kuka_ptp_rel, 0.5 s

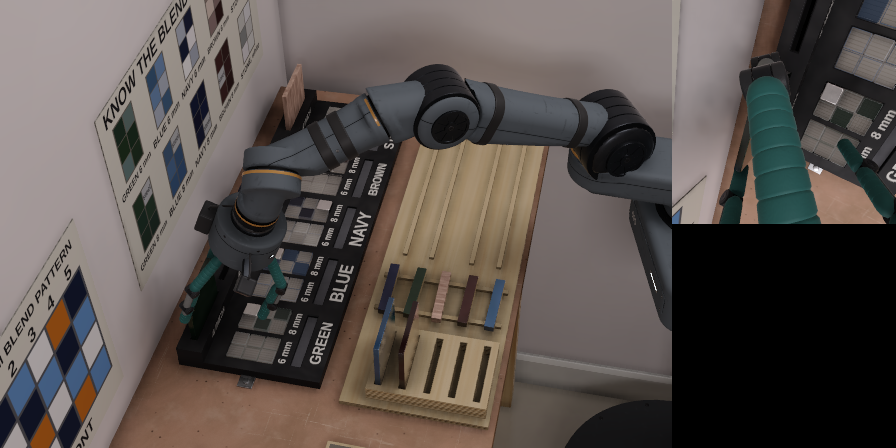R joints 18 -34 57 52 -31 61 51, 792 49 85, 37 -11 -92, -67 -72 -18, 124. Torso joints 749. Base. Camera 562 1156 1309, 3 -71 -70, -100 2 -6

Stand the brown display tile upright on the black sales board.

PTP_REL {A1 0.18, A2 -0.58, A3 -2.20, A4 1.23, A5 -0.35, A6 1.23, A7 -0.23}
GRIP(124.8)
